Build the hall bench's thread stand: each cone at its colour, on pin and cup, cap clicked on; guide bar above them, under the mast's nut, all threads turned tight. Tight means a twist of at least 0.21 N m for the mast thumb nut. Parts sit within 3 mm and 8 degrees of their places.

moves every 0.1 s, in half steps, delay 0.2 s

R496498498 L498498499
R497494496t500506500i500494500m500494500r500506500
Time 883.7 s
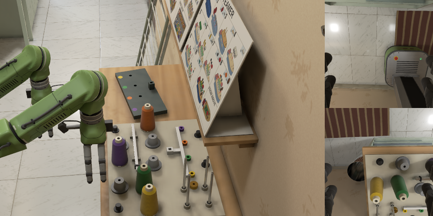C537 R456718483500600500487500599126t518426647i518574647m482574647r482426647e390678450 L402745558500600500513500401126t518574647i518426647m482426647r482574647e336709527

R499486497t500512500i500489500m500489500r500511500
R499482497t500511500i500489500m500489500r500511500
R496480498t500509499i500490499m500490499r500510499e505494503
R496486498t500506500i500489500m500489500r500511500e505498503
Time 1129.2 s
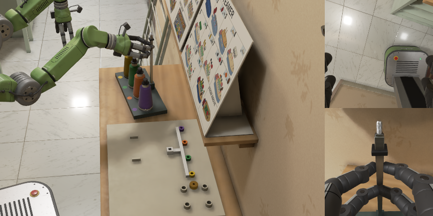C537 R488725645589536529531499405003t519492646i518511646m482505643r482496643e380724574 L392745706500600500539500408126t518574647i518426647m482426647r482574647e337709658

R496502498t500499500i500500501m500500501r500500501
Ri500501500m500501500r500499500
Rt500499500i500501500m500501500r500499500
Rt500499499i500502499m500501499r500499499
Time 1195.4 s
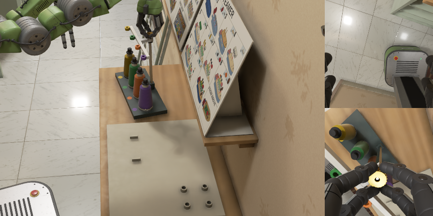C537 R490706646500600500586500450001t519492647i518509647m482508646r482493646e427660602 L392745706500600500539500408126t518574647i518426647m482426647r482574647e337710658

R497500496500546500500t499497500i500503500m500504500r500495500
Rt499493500i500507500m500508500r500491500
Rt499492500i500508500m500509500r500491501
R495498497t499493500r500491501
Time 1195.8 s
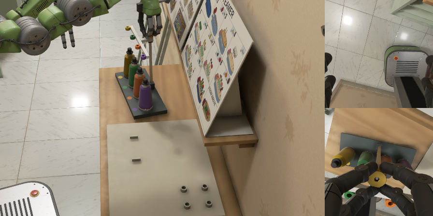C537 R490706646501600500551499414005t519490647i518510646m482509646r482492646e427660602 L392745706500600500539500408126t518574647i518426647m482426647r482574647e337710658

Ri500503500r500492501
hold
Rt500501500r500499500
R497498496500476500500r500502500
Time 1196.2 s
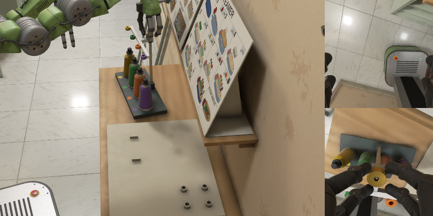C537 R489706646501600500552499414019t518482647i518517647m482517647r482482647e427660602 L392745706500600500539500408126t518574647i518426647m482426647r482574647e337710658

R498498495500434500500
R498498495500402500500e507520504
R497500496500390500500
R496500498500388500500
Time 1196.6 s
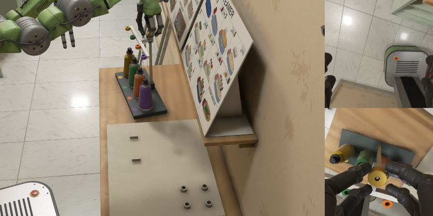C537 R489705646501600500575499433018t518483647i518517647m482517647r482483647e428662602 L392745706500600500539500408126t518574647i518426647m482426647r482574647e337710659

R496498498500388500500e504502502
R496498496500386500500
R496498496500386500500e502498501
R497500496500388500500
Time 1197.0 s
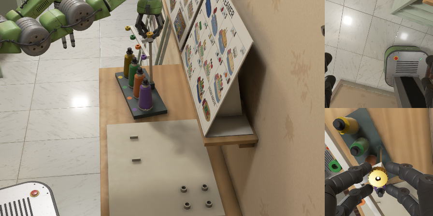C537 R489706646501600500600499508018t518483647i518517647m482517647r482483647e428665602 L392745706500600500539500408126t518574647i518426647m482426647r482574647e337710658

R497498496500388500500e502494501
R497500496498388499500e500496500
R497498496498388499500
R496500496500388500500e504502502
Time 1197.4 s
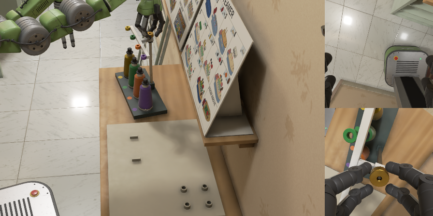C537 R490706646500600500563499577018t518483647i518517647m482517647r482483647e428664602 L392745706500600500539500408126t518574647i518426647m482426647r482574647e337710658

R496496496500388500500e503498499
R496498496500388500500e502498501
R496500498500388500500e502498501
R497500496500388500500e502498501
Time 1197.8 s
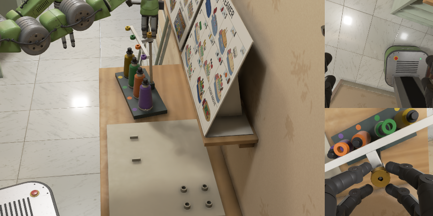C537 R489706646501600500488500599018t518483647i518517647m482517647r482483647e428665602 L392745706500600500539500408126t518574647i518426647m482426647r482574647e337710658

R497498496500388500500
R497498496501388498500e502502501
R497498496501388498500e498496499 Le504502502
R496498496499388497500
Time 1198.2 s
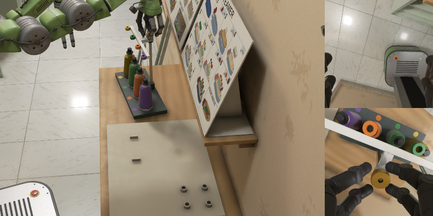C537 R490706646500600500420500560018t518483647i518517647m482517647r482483647e429665602 L392745706500600500539500408126t518574647i518426647m482426647r482574647e337710658

R496498496498388499500e501500503 Le504504502
R495500497498386499500
R496498498500388500500
R497500496500388500500
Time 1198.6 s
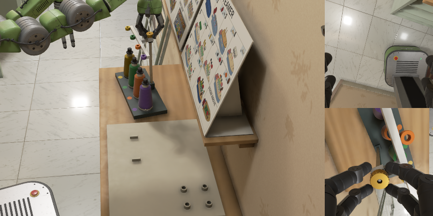C537 R490706646501600500401501484018t518483647i518517647m482517647r482483647e428665603 L392745706500600500539500408126t518574647i518426647m482426647r482574647e337711659

R497496496500388500500
R496498496500412500500
R496498496501456498500
R497498496501488498500
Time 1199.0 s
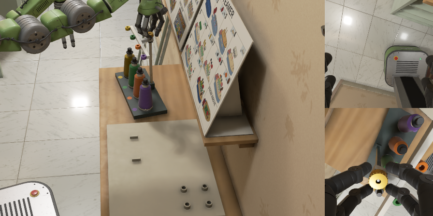C537 R490706646500600500442500418018t518483647i518517647m482517647r482483647e429668603 L392745706500600500539500408126t518574647i518426647m482426647r482574647e337711659

hold
hold
R496500496
hold
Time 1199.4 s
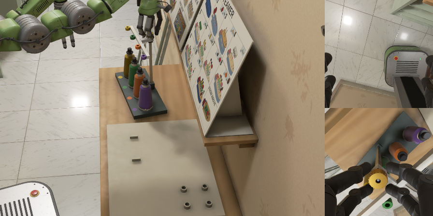C537 R490706646501600500452501412018t518483647i518517647m482517647r482483647e429668603 L392745706500600500539500408126t518574647i518426647m482426647r482574647e337711659

hold
R495500497499500502500
R493500501t500503500i500497500m500497500r500503500
Rt500505500i500495500m500495500r500505500
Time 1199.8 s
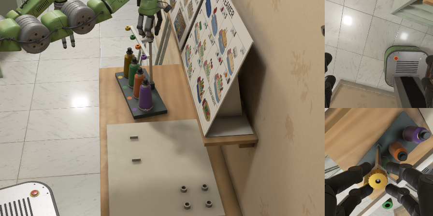C537 R490706646500600500451500413018t518483647i518517647m482517647r482483647e429668603 L392745706500600500539500408126t518574647i518426647m482426647r482574647e337711659

R496498498t500505500m500495500r500505500
Rt500505500i500495500m500495500r500505500
Rt500504498i500495498m500495498r500505498
Rt500511495i500484493m500484493r500516493
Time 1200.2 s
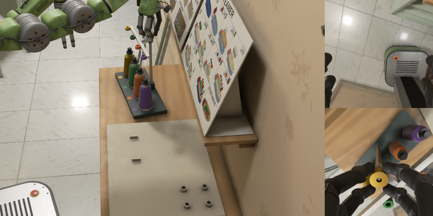C537 R489706646500600500452500413008t518489647i518512647m482512647r482488647e429667604 L392745706500600500539500408126t518574647i518426647m482426647r482574647e337711659

Rt500501499i500498499m500498499r500502499
Rt500505498i500492497m500493497r500508497
Rt500510496i500485493m500486493r500516493
Rt500514494i500480490m500481491r500520490
R496498496500502500500t500511495i500482491m500483492
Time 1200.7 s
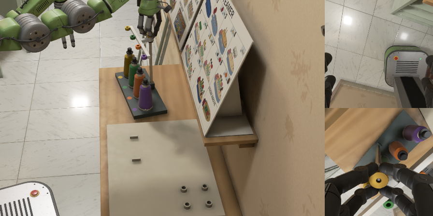C537 R489706646500600500451500413000t519493645i518508645m482507645r482492645e429668604 L392745706500600500539500408126t518574647i518426647m482426647r482574647e337711659

R496498496500514500500t499509496i500485493m500486494r500515493
R496496496500528500500t499507497i500488495m500489495r500512495
R496498496500536500500t499505498i500491496m500492496r500509496
R496498496500538500500t499503499i500493498m500494498r500507498
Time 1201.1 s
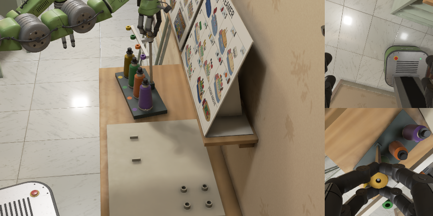C537 R489706646500600500446500416000t519495645i518507645m482505645r482494645e429667603 L392745706500600500539500408126t518574647i518426647m482426647r482574647e337711659

R495498497502538501500t499502499i500496498m500497499r500505498
R496498496500542500500t499501500i500497499m500498500r500503499
R496498496500566500500i500498499m500499500r500502499
R497498496500590500500t500501500i500499500m500499500r500501500
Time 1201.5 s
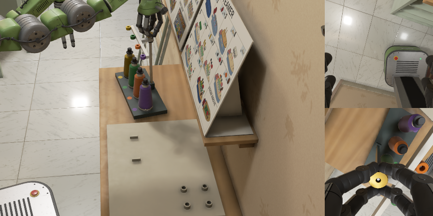C537 R489706646500600500425500434000t519493645i518507645m482506645r482493646e429666603 L392745706500600500539500408126t518574647i518426647m482426647r482574647e337711659

R497498496500580500500t500501500m500499500
R496498496500554500500i500499500m500501500r500501500
R496500496500540500500t499500500i500499500r500500499
R496500496500538500500i500500499
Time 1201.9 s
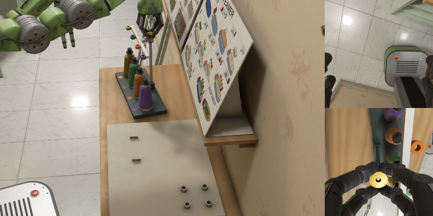C537 R489706646500600500402500481000t519493646i518508646m482507646r482493646e428663603 L392745706500600500539500408126t518574647i518426647m482426647r482574647e337711659

R497498496500536500500i500501500r500499500
R496500498500542500500
R496498498500566500500
R496498496500594500500e498492499
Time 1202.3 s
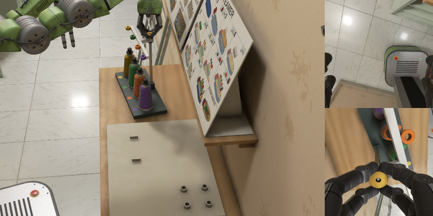C537 R489706646500600500400500508000t519492646i518509646m482508646r482493645e428661602 L392745706500600500539500408126t518574647i518426647m482426647r482574647e337711659

R496500496500608500500e500500500
R497500496500612500500e502502501
R497498496500612500500e502498501
R497500496500608500500e502502501
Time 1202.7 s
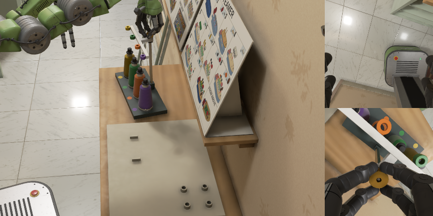C537 R489706646500600500427500568001t519492646i518509646m482509646r482492646e427660602 L392745706500600500539500408126t518574647i518426647m482426647r482574647e337711659

R497500496500584500500
R496498496500554500500
R496498496500540500500e502502501
R497500496500538500500
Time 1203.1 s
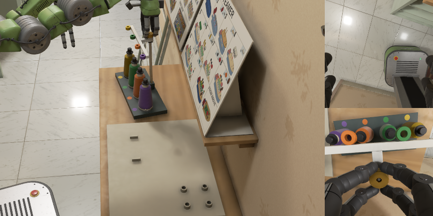C537 R489706646500600500485500599002t519492647i518509646m482509646r482492646e427659602 L392745706500600500539500408126t518574647i518426647m482426647r482574647e337711659

R497498496500538500500
R497498496500542500500e502498501
R495498497500566500500e502504501
R496498496500588500500e502506501
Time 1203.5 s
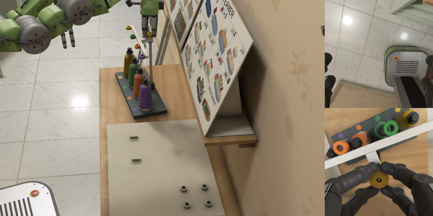C537 R489706646500600500513500599002t518492647i518509646m482509646r482492646e427659602 L392745706500600500539500408126t518574647i518426647m482426647r482574647e337711659

R497500496500578500500
R497500496500554500500
R496498496500540500500e502502501
R496498496501538498500
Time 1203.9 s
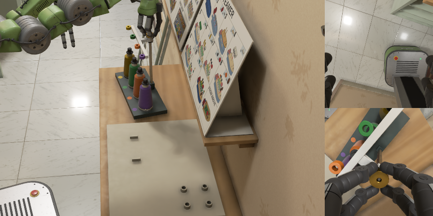C537 R489706646500600500561501580002t518492647i518509646m482509646r482492646e427659602 L392745706500600500539500408126t518574647i518426647m482426647r482574647e337711659

R497500496501538498500
R497498496500542500500e502496501
R496498498502566501500e504498502
R497500496500594500500e504502502
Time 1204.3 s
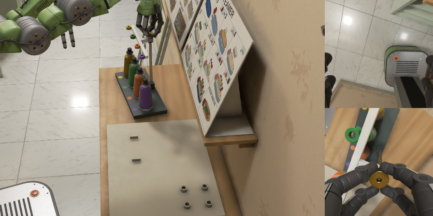C537 R489706646500600500580500560002t518492647i518509646m482509646r482492646e427659602 L392745706500600500539500408126t518574647i518426647m482426647r482574647e337711659

R496498496500608500500e502498501
R496498496500606500500e502498501
R497498496500582500500
R497498496500556500500e502500501
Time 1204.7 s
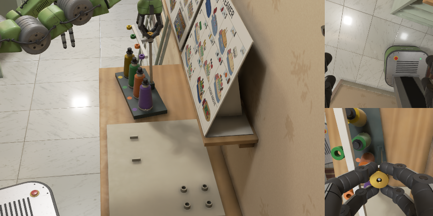C537 R489706646500600500600500498002t518492647i518509646m482510646r482492646e427659602 L392745706500600500539500408126t518574647i518426647m482426647r482574647e337711659

R496498496500542500500
R496498496500538500500e502504501
R497498496500536500500
R497500496500540500500e502504501
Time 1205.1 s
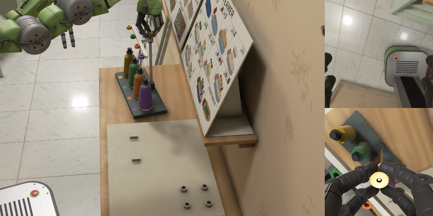C537 R489706646500600500591500458002t518492647i518509646m482510646r482492646e427659602 L392745706500600500539500408126t518574647i518426647m482426647r482574647e337711659

R497498496500566500500e502502501
R495498497500588500500t500501500m500499500e502502501
R496498498500566500500t500501500
Rt500499500m500501500r500499500
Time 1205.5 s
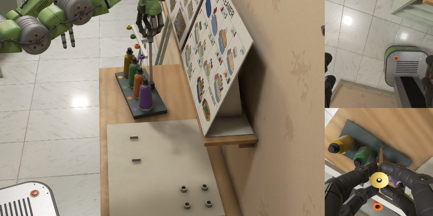C537 R489706646499600500568500426002t518492647i518509646m482510646r482492646e428659602 L392745706500600500539500408126t518574647i518426647m482426647r482574647e337711659

Rt500498500i500502500r500498500
R496500496t500498500i500503500m500502500r500497500
Rt500497500i500504500m500503500r500497500
Rt500494500i500507500m500506500r500493500
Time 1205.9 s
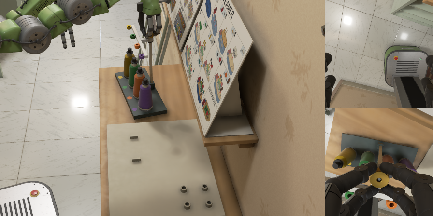C537 R489706646499600500552500414004t519490647i518510646m482511647r482491646e428659602 L392745706500600500539500408126t518574647i518426647m482426647r482574647e337711659

Rt500494500i500508501m500506500
Ri500505501m500503500r500495501
Ri500501500
hold
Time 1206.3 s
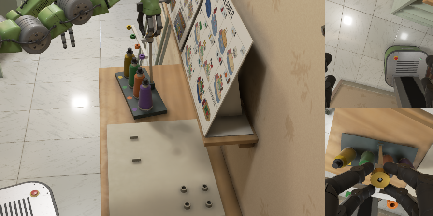C537 R489706646499600500552500414017t519484647i518517647m482517647r482485646e428659602 L392745706500600500539500408126t518574647i518426647m482426647r482574647e337711659

hold
R496498496501486498500t500495500i500505500m500505500r500495500
R496498496501472498500t500490500i500510500m500510500r500490500
R496498496498466499500
R497500496498464499500
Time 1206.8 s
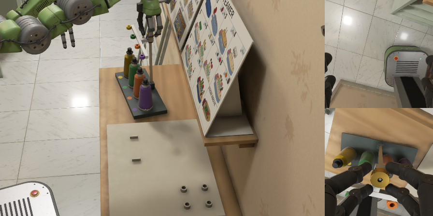C537 R489706646500600500557500418023t519481647i518519646m482519647r482481647e427660602 L392745706500600500539500408126t518574647i518426647m482426647r482574647e337711659

R497500496500464500500
R496500496500464500500e504514500 Le504498502
R494498490500466500500
R492500485500466500500
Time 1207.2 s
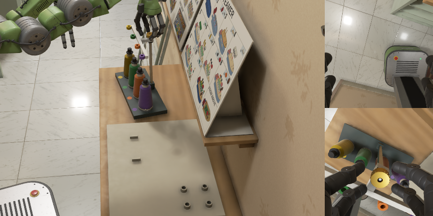C537 R489706646500600499576500435038t519473647i518527646m482527647r482474647e427662602 L392745706500600500539500408126t518574647i518426647m482426647r482574647e337710659

R492498480500464500500
R492498480500464500500
R496498482502466501500
R497498483502468501500
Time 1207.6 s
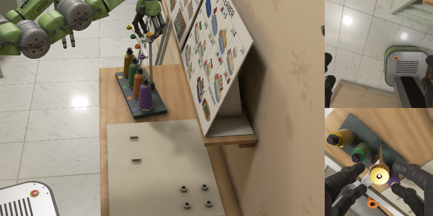C537 R488706644501600500590499457038t518473647i518527646m482527647r482473647e427665601 L392745706500600500539500408126t518574647i518426647m482426647r482574647e337710658

R498500486500478500500
hold
hold
hold
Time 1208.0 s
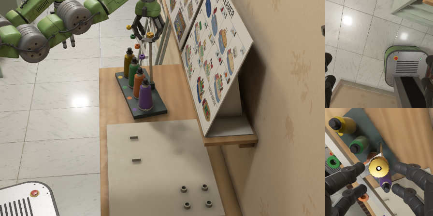C537 R488706641501600500597499475038t519473647i518527646m482527647r482473647e427667600 L392745706500600500539500408126t518574647i518426647m482426647r482574647e337710659

hold
R496500498499502502500t500503500i500498500m500497500r500503500
Rt500509500i500492500m500491500r500509500
R497498496500500500500t500513500i500488500m500487500r500513500
Rt500513500i500488500m500487500r500513500
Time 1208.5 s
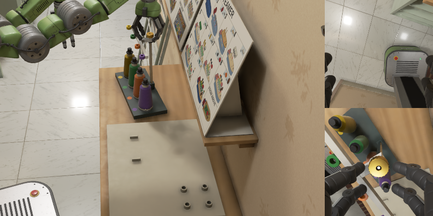C537 R488706641500600500597500474035t519475647i518526646m482526647r482475647e427666600 L392745706500600500539500408126t518574647i518426647m482426647r482574647e337710658

Rt500501500i500498500m500494500r500506500
Rt500502499i500496499m500497500r500503500
Rt500517492i500477490m500482491r500518491
Rt500530485i500461479m500466479r500534479
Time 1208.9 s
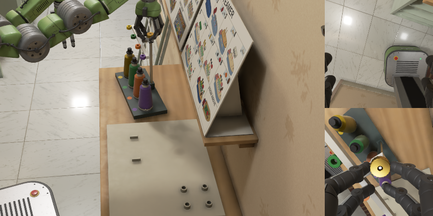C537 R488706641500600500597500474024t519482648i518522648m482513647r482487647e427666600 L392745706500600500539500408126t518574647i518426647m482426647r482574647e337710658

Rt500538476i500450465m500459467r500541467
Rt500537477m500464471r500536471
Rm500464472
Ri500449466
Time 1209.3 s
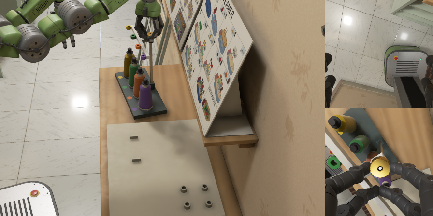C537 R488706641500600500597500474020t519485646i518521647m482505642r482495642e427666600 L392745706500600500539500408126t518574647i518426647m482426647r482574647e337710658

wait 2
R501496498
R505496498
R504496497502510501500
R496496498503522499500
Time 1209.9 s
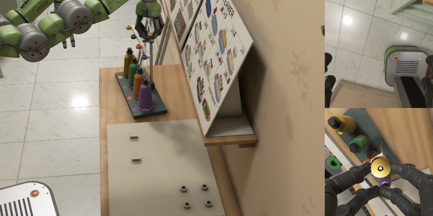C537 R489706642500600500597500474020t519485646i518521647m482505642r482495642e427666600 L392745706500600500539500408126t518574647i518426647m482426647r482574647e337710658

R492496498501528498500
R492498498500528500500
R495498497500518500500
hold
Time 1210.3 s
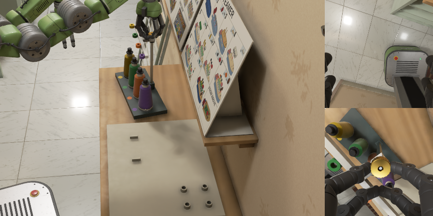C537 R489706642500600500591500458020t518485646i518521647m482505642r482495642e427665600 L392745706500600500539500408126t518574647i518426647m482426647r482574647e337710658

hold
R496498496500508500500
R495498497500516500500
R495498497500520500500
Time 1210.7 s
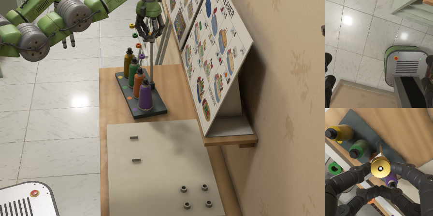C537 R489706642500600500588500453020t518485646i518521647m482505642r482495642e427664600 L392745706500600500539500408126t518574647i518426647m482426647r482574647e337710658

R495498497500518500500
R495498497500512500500
hold
hold
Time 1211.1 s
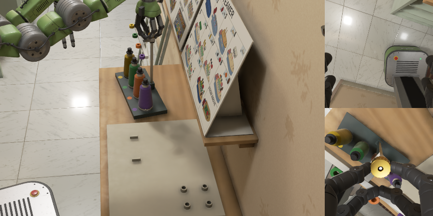C537 R488706642500600500582500443020t518485646i518521647m482505642r482495642e426663600 L392745706500600500539500408126t518574647i518426647m482426647r482574647e337710658

hold
R497498496503508499500
R495498497503516499500
R495498497501520498500
R495498497500518500500
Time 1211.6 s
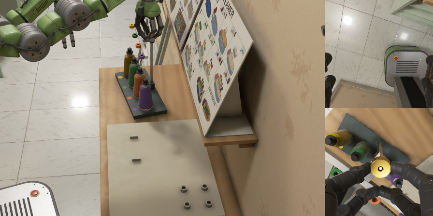C537 R488706642500600501580500440020t518485646i518521647m482505642r482495642e426663599 L392745706500600500539500408126t518574647i518426647m482426647r482574647e337710658

R496498498500512500500
hold
hold
hold
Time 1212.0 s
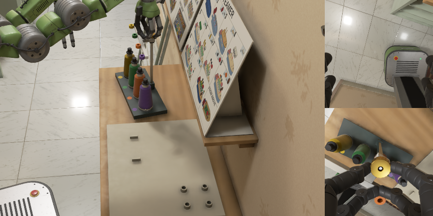C537 R488706642500600500573500432020t518485646i518521647m482505642r482495642e425663599 L392745706500600500539500408126t518574647i518426647m482426647r482574647e337710658

R496496498500508500500
R494496499500516500500
R494496499500520500500t500535479i500449465
R495498497500518500500
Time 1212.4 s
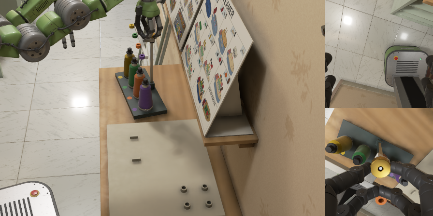C537 R487706643500600500570500428020t518485646i518521647m482505642r482495642e425662599 L392745706500600500539500408126t518574647i518426647m482426647r482574647e337710658

R496496498500512500500
hold
hold
hold
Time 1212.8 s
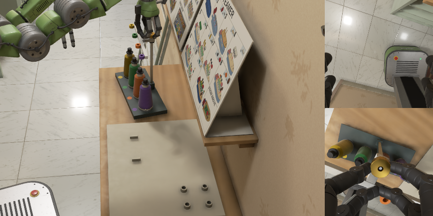C537 R487706643500600500563500422020t518485646i518521647m482505642r482495642e425661600 L392745706500600500539500408126t518574647i518426647m482426647r482574647e337710658

hold
R496498496501508498500
R495498497501516498500
R494498499500518500500
R495496497500518500500
hold
